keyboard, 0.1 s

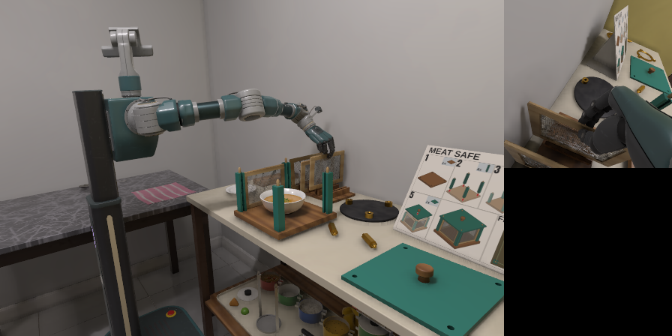R 314 293 1351, 26 95 18, 56 0 -83, 1, tips 15 37 124, 23 53 125, 7 53 125, -9 40 60, -21 40 55. Base. Camera 476, -1 24 97, 100 5 0

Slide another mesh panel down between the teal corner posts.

> a4 r19 s6 q3 x1 ring 0 0 -1 little 0 1 -1
